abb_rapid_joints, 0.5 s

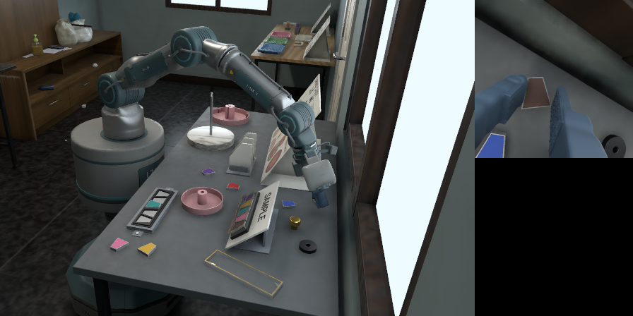R joints 9 54 61 10 42 134, 832 -95 49, 40 6 -91, 48 -86 16, 33. Torso joints 52. Base. Camera 1051 -1055 648, -40 80 -45, 88 48 5
MoveAbsJ [8.8,54.1,61.3,10.1,41.9,134.0], vmax, fine, tool0;
g_MoveTo 32.7;
Set_torso [52.2];
Set_base [0.0,0.0,0.0];

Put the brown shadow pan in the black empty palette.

MoveAbsJ [8.0,48.9,66.1,3.2,39.0,141.8], vmax, fine, tool0;
g_MoveTo 25.0;
Set_base [0.0,0.2,0.0];
